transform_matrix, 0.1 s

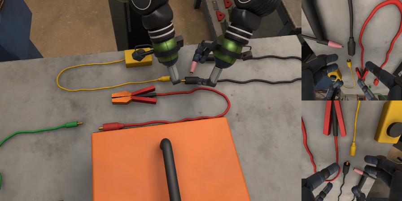R 318 49 77, -4 18 -98, -98 -19 0, 52, tips 0 -35 132, 12 34 134, -12 34 134. L 336 141 79, -8 -35 -93, 98 -19 -1, 58, tips 0 38 137, 12 -37 138, -12 -37 138. Base. Camera 640 -64 617, -39 8 -92, 13 99 3
right matrix: 0.183 -0.982 -0.037 0.318 -0.965 -0.187 0.183 0.049 -0.187 0.002 -0.982 0.077; gripper: 0.052; thumb: 0.000 -0.035 0.132; index: 0.012 0.034 0.134; middle: -0.012 0.034 0.134
left matrix: 0.171 0.982 -0.075 0.336 0.918 -0.186 -0.351 0.141 -0.359 -0.009 -0.933 0.079; gripper: 0.058; thumb: 0.000 0.038 0.137; index: 0.012 -0.037 0.138; middle: -0.012 -0.037 0.138
base: 0.000 0.000 0.000

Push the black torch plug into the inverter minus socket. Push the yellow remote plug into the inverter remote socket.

right matrix: 0.184 -0.982 -0.034 0.313 -0.964 -0.187 0.189 0.047 -0.192 -0.002 -0.981 0.079; gripper: 0.053; thumb: 0.000 -0.036 0.133
left matrix: 0.172 0.983 -0.071 0.331 0.919 -0.186 -0.349 0.138 -0.356 -0.005 -0.934 0.081; thumb: 0.000 0.039 0.137
base: -0.001 -0.001 0.002
